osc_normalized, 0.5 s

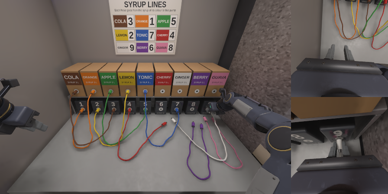R 644 -430 58, 63 0 -77, 1 -100 0, 17. L 341 387 218, 43 0 -90, 0 -100 0, 30. Base. Head 0 31. Camera 60 0 515, 86 0 -52, 0 -100 0

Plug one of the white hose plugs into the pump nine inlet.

[0.073, 0.006, 0.003, 0.003, -0.001, 0.001, 1.00, -0.009, 0.001, 0.002, 0.000, 0.000, 0.000, 0.45, -0.002, 0.000, -0.001, 0.000, 0.000]
